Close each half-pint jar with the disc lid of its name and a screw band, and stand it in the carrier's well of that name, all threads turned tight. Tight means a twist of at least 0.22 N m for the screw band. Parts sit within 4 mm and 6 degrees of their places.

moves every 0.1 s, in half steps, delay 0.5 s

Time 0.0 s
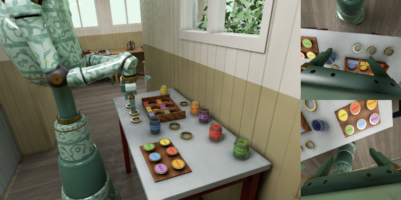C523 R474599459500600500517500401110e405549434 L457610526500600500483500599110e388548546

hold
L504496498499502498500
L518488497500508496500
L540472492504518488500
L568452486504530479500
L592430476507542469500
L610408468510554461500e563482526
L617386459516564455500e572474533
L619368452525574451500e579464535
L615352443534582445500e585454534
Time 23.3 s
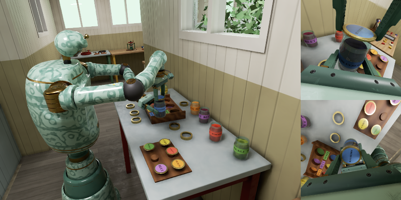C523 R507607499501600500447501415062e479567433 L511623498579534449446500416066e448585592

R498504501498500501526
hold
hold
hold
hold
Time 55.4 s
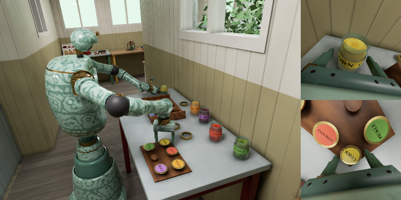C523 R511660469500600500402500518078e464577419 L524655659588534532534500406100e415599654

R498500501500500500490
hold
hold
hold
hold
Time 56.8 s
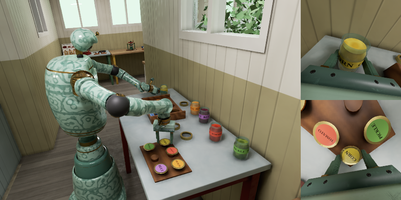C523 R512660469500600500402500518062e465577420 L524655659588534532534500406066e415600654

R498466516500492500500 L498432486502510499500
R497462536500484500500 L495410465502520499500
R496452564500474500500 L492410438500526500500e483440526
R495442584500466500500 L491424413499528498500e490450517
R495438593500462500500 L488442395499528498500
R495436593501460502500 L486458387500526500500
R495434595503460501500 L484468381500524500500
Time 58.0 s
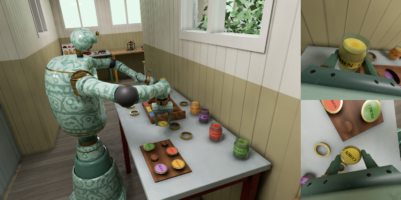C523 R510641491500600499401500486062e474570430 L522631635593535508509500400066e411584661

R495434593500460500500 L481486380499522498500e544496469
R493432595500460500500e512452588 L481488380499522498500e526498483
R495434595503460501500 L481486380500522500500e544502460
R494438591503462501500 L480486381500522500500e549498456
R494448587502462499500 L481490389500520500500e545500458
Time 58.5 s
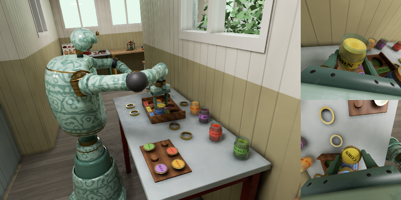C523 R509623516500600500413500451062e483561448 L518628603593534489488500401066e418584656

R496456581501462497500 L485486405499518498500e537498459
R494478561502466499500 L487490436499514498500
R497498540502474499500 L491494463
R499516518500486500500 L497496482500504500500
R500522504 L498496490
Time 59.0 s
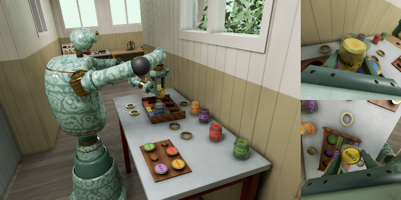C523 R508607541499600500436499423062e487551471 L513625571589535470468500405066e430584647

R499516498
R499508498502500499500
L498498501
hold
hold
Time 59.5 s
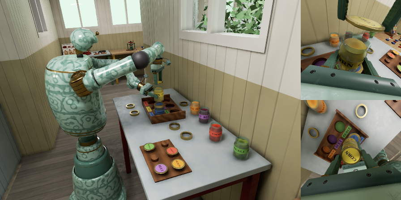C523 R507602556500600500458500409062e485548486 L511623555586534461459500409066e436584640

hold
hold
hold
R497498499
R496498500
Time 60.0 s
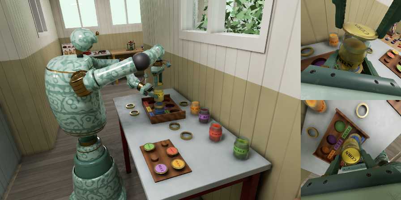C523 R507605555500600501458500409062e486549485 L511624555585534461458500409066e436584639

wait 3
R500508500499500498500
R498518501
R498522501497500499500
R500516500
R500510500
R497506499
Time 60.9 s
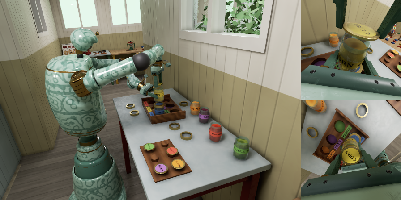C523 R507605555500600500458500409062e486549485 L511624555585534461458500409066e436584639

R497504499
R497502499500500500526
hold
hold
hold
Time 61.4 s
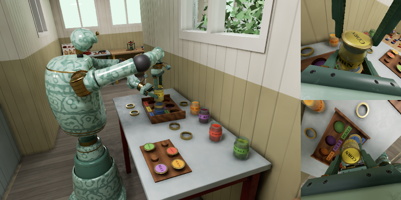C523 R507610556501600499458499409062e486551486 L511624555585534461458500409066e436584639

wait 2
R498486501
R497476499
R503478490
R512488476502498499500
R526496453502496499500
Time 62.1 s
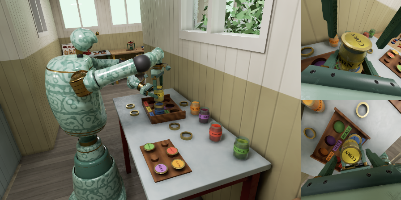C523 R507610556500600499458499409088e487552486 L511624555585534461458500409066e436584639

R540500430500496500500
R548506416500496500500
R552516410500494500500
R551532412500492500500
R549546418500494500500
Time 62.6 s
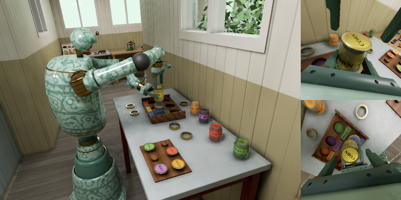C523 R508607553501600500459500409088e486550483 L511624555585534461458500409066e436584639

R542564427499494498500
R533578439499494498500
R525590455500492500500
R519598466500494500500
R511604478500494500500
